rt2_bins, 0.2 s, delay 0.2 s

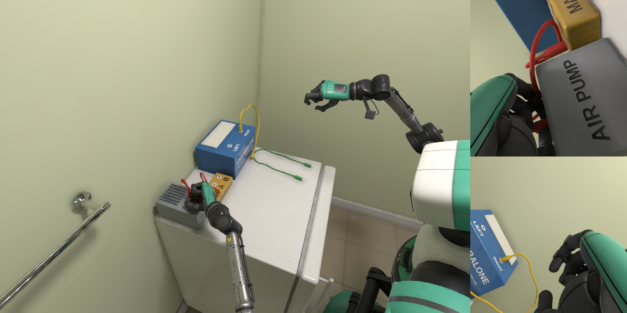R 576 -260 1149, 65 -9 -75, 65 59 49, 13, tips 17 27 107, 18 67 108, 7 44 74, -10 40 66, -21 39 60. L 760 216 948, 90 36 -26, -40 91 -11, 0, tips 13 -36 104, 18 -58 108, 7 -45 63, -10 -43 56, -22 -42 50. Base. Camera 293 526 1553, 49 -60 -63, -78 -63 -1

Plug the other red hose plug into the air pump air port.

0 128 128 128 128 128 128 219 128 128 128 128 128 128 128 128 128 128 128 128 128 128 128 126 126 138 128 128 128 255 128 128 128 128 128 128 128 128 128 128 128 128 128 128 128 128 128 128
